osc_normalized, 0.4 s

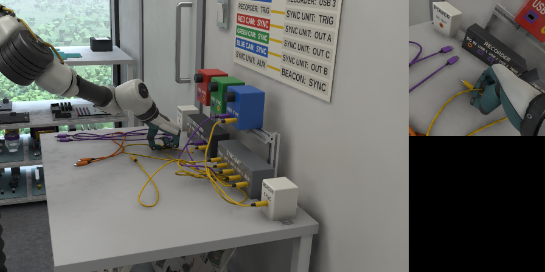R 336 -585 0, 11 12 -99, 74 -68 0, 0, tips 18 33 107, 19 51 108, 6 43 74, -10 40 66, -21 39 59. Base. Camera -856 -1208 494, 88 36 -31, 39 -92 3

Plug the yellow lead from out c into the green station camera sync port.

[0.000, 0.000, 0.000, 0.000, 0.000, 0.000, 1.00, 0.001, 0.050, -0.016, 0.005, -0.010, -0.011, 0.001, 0.000, -0.025, 0.000, 0.000, -0.018, 0.006, 0.000, -0.021, 0.000, 0.000, 0.000]
